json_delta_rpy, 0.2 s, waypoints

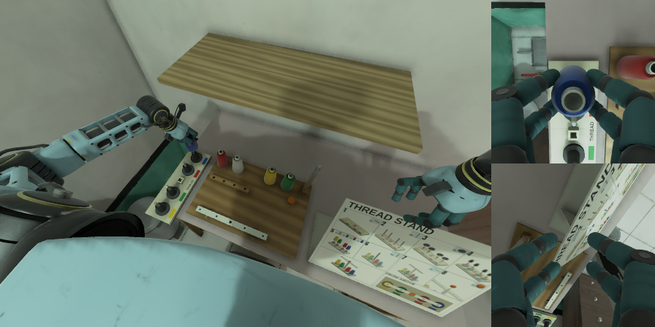R 360 -300 335, -1 0 -100, -91 -41 1, 29, tips 19 -23 131, 19 23 131, -19 23 131, -19 -23 131. L 494 394 170, 35 -3 -94, -8 -100 0, 25, tips 19 20 130, 19 -21 131, -19 -20 131, -19 21 131. Base. Head 18 58. Camera 118 22 731, 50 16 -85, 31 -95 0

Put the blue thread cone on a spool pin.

{"right": {"position": {"x": 0.1, "y": -0.6, "z": -0.1}, "rotation": {"roll": -0.1, "pitch": -0.2, "yaw": 0.2}, "grip": 0.27, "thumb": {"thumb_x": 0.0, "thumb_y": 0.2, "thumb_z": -0.2}, "index": {"index_x": 0.0, "index_y": 0.4, "index_z": 0.1}, "middle": {"middle_x": 0.0, "middle_y": 0.0, "middle_z": -0.3}, "ring": {"ring_x": 0.0, "ring_y": 0.3, "ring_z": -0.3}}, "left": {"position": {"x": 0.1, "y": -0.2, "z": -4.1}, "rotation": {"roll": 0.2, "pitch": 1.5, "yaw": 0.0}, "grip": 0.09, "thumb": {"thumb_x": -1.0, "thumb_y": -8.9, "thumb_z": -2.8}, "index": {"index_x": 0.0, "index_y": 14.9, "index_z": -5.1}, "middle": {"middle_x": 0.0, "middle_y": 16.8, "middle_z": -6.0}, "ring": {"ring_x": 0.0, "ring_y": -16.0, "ring_z": -5.4}}, "base": {"forward": 0.0, "left": -0.1, "turn_left": 0.0}, "head": {"pan": -0.2, "tilt": 0.0}}
